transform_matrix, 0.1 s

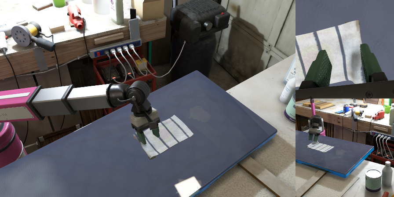R 573 -553 1025, 5 -41 -91, -99 -12 0, 50. Camera 284 -1126 1867, 31 64 -71, 90 -43 1
matrix: 0.112 -0.992 0.053 0.573 -0.903 -0.124 -0.411 -0.553 0.415 -0.002 -0.910 1.025; gripper: 0.050

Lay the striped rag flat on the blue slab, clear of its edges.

matrix: 0.136 -0.990 0.038 0.620 -0.954 -0.141 -0.264 -0.544 0.267 -0.001 -0.964 1.019
